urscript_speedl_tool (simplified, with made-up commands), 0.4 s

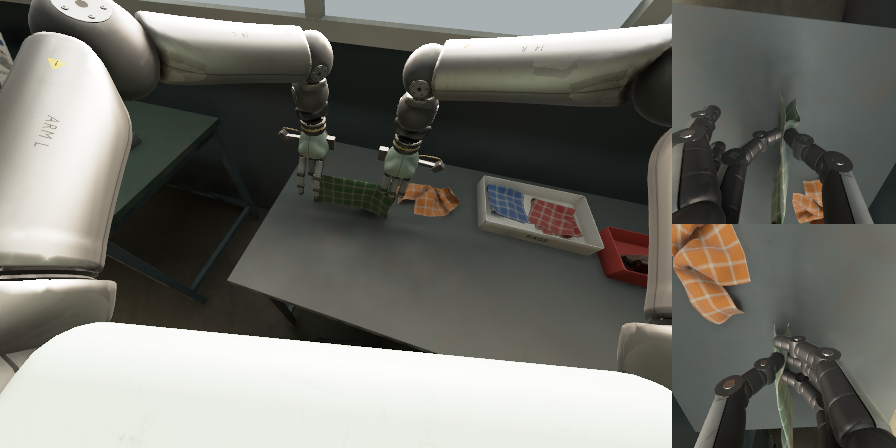R 159 475 430, 0 100 0, -30 0 -95, 0, tips 0 -8 144, 23 -2 144, 0 10 147, -23 1 145. L -54 473 498, 0 100 1, 30 -1 95, 0, tips 0 9 145, 23 -78 145, 0 -8 147, -23 -78 145. Base. Head 5 56. Camera 1443, 0 83 55, 100 0 0

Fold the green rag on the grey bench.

right: speedl(in_tool([-0.001, 0.000, 0.000, 0.00, 0.00, 0.00]), a=5)
right: rq_move(255)
right: set_thumb([0.000, 0.000, 0.000])
right: set_index([0.000, 0.000, 0.000])
right: set_middle([0.000, 0.000, 0.000])
right: set_ring([0.000, 0.000, 0.000])
left: speedl(in_tool([0.001, 0.000, 0.000, 0.00, 0.00, 0.00]), a=5)
left: rq_move(254)
left: set_thumb([0.000, 0.000, 0.000])
left: set_index([0.000, 0.000, 0.000])
left: set_middle([0.000, 0.000, 0.000])
left: set_ring([0.000, 0.000, 0.000])
set_base([0.000, 0.000, 0.000])
set_head([0.00, 0.00])
